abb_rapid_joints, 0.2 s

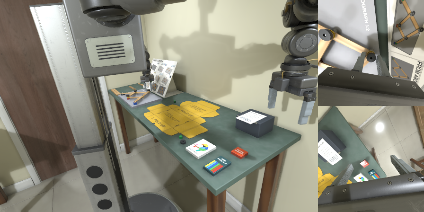R joints 91 25 -107 89 -73 1 154, 552 -212 1000, 0 0 -100, 0 -100 0, 110. L joints 11 92 -79 81 -22 10 -5, 162 728 854, 0 0 -100, 100 -2 0, 33. Torso joints 872. Base. Camera 112 -646 1261, 8 92 -38, 99 -13 -10
T_ROB_R: MoveAbsJ [90.8,25.5,-107.4,89.3,-73.0,1.0,153.8], vmax, fine, tool0;
T_ROB_R: g_MoveTo 110.0;
T_ROB_L: MoveAbsJ [10.8,92.5,-78.8,81.5,-22.3,10.3,-5.0], vmax, fine, tool0;
T_ROB_L: g_MoveTo 32.9;
Set_torso [872.1];
Set_base [0.0,0.0,0.0];

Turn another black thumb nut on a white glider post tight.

T_ROB_L: MoveAbsJ [11.2,92.5,-79.2,81.5,-22.3,10.4,21.3], vmax, fine, tool0;
